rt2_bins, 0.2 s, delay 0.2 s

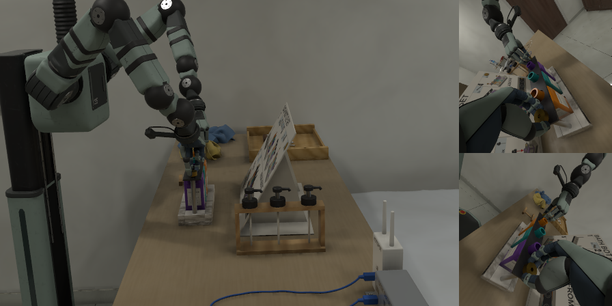R 439 -228 150, 0 0 -100, 13 99 0, 18, tips 13 25 104, 20 54 105, 5 56 105, -8 36 47. L 417 4 148, 0 0 -100, -40 92 0, 18, tips 13 -23 104, 20 -54 105, 5 -53 105, -8 -35 48. Base. Camera 726 -1743 603, -12 96 -26, 99 11 -5

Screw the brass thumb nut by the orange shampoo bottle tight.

0 128 128 128 128 127 53 247 129 127 129 128 127 128 128 127 128 128 129 128 128 128 128 127 127 57 245 128 128 128 128 128 128 128 128 128 128 128 128 128 128 128
